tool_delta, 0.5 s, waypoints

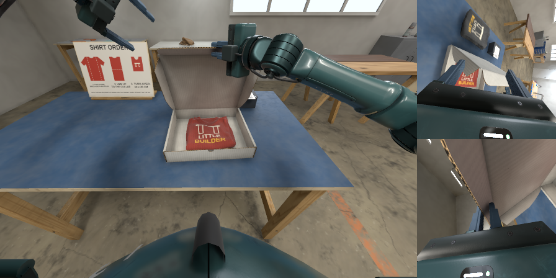R 23 80 488, -59 7 80, 2 100 -7, 14. L -198 38 499, 50 62 60, 75 -65 5, 93. Base. Head 0 42. Camera 423, 0 67 74, 100 0 0

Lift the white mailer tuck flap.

R508505516531500482497 L500500500 B500500500
